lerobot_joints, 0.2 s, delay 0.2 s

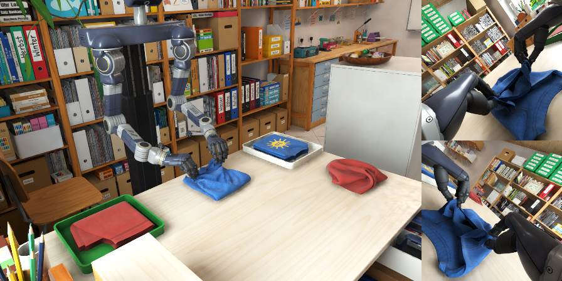R joints -27 -4 33 81 80 -41 -90, 519 -114 63, 47 34 -82, 66 48 58, 0, tips 17 39 125, 21 52 126, 8 50 127, -13 47 122, -28 49 110. L joints 27 -11 -35 85 72 -16 -83, 504 36 63, 52 -25 -81, -74 35 -58, 0, tips 15 -37 125, 21 -51 126, 5 -50 125, -13 -47 122, -28 -49 109. Torso joints 632. Base. Camera 1479 -865 717, -69 61 -38, 68 73 -5
{"right_j1.pos": -26.7, "right_j2.pos": -3.8, "right_j3.pos": 32.8, "right_j4.pos": 81.0, "right_j5.pos": 80.4, "right_j6.pos": -41.0, "right_j7.pos": -90.2, "right_grip.pos": 0, "right_thumb_x.pos": 16.9, "right_thumb_y.pos": 38.9, "right_thumb_z.pos": 125.1, "right_index_x.pos": 20.5, "right_index_y.pos": 52.1, "right_index_z.pos": 126.1, "right_middle_x.pos": 7.7, "right_middle_y.pos": 49.7, "right_middle_z.pos": 126.6, "right_ring_x.pos": -12.6, "right_ring_y.pos": 47.2, "right_ring_z.pos": 121.7, "right_little_x.pos": -28.0, "right_little_y.pos": 49.4, "right_little_z.pos": 109.7, "left_j1.pos": 27.3, "left_j2.pos": -11.2, "left_j3.pos": -35.1, "left_j4.pos": 85.3, "left_j5.pos": 71.7, "left_j6.pos": -16.1, "left_j7.pos": -83.0, "left_grip.pos": 0, "left_thumb_x.pos": 15.2, "left_thumb_y.pos": -37.4, "left_thumb_z.pos": 124.5, "left_index_x.pos": 21.3, "left_index_y.pos": -50.5, "left_index_z.pos": 125.7, "left_middle_x.pos": 4.8, "left_middle_y.pos": -50.1, "left_middle_z.pos": 124.8, "left_ring_x.pos": -12.8, "left_ring_y.pos": -47.3, "left_ring_z.pos": 121.9, "left_little_x.pos": -28.0, "left_little_y.pos": -49.3, "left_little_z.pos": 108.7, "t1.pos": 632.3, "forward.pos": 0.0, "left.pos": 0.0, "turn_left.pos": 0.0}

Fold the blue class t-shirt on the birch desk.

{"right_j1.pos": -26.0, "right_j2.pos": -7.9, "right_j3.pos": 31.9, "right_j4.pos": 80.6, "right_j5.pos": 89.6, "right_j6.pos": -40.8, "right_j7.pos": -97.8, "right_grip.pos": 0, "right_thumb_x.pos": 19.1, "right_thumb_y.pos": 73.2, "right_thumb_z.pos": 107.5, "right_index_x.pos": 19.3, "right_index_y.pos": 31.1, "right_index_z.pos": 116.1, "right_middle_x.pos": 4.7, "right_middle_y.pos": 37.8, "right_middle_z.pos": 119.9, "right_ring_x.pos": -12.6, "right_ring_y.pos": 47.8, "right_ring_z.pos": 121.5, "right_little_x.pos": -27.9, "right_little_y.pos": 49.4, "right_little_z.pos": 109.7, "left_j1.pos": 27.4, "left_j2.pos": -15.7, "left_j3.pos": -30.8, "left_j4.pos": 85.1, "left_j5.pos": 88.1, "left_j6.pos": -19.6, "left_j7.pos": -102.8, "left_grip.pos": 0, "left_thumb_x.pos": 19.2, "left_thumb_y.pos": -69.7, "left_thumb_z.pos": 108.8, "left_index_x.pos": 19.1, "left_index_y.pos": -31.1, "left_index_z.pos": 116.8, "left_middle_x.pos": 4.5, "left_middle_y.pos": -42.0, "left_middle_z.pos": 120.8, "left_ring_x.pos": -12.7, "left_ring_y.pos": -47.5, "left_ring_z.pos": 121.9, "left_little_x.pos": -27.9, "left_little_y.pos": -49.2, "left_little_z.pos": 108.7, "t1.pos": 632.3, "forward.pos": 0.2, "left.pos": 0.0, "turn_left.pos": 0.0}
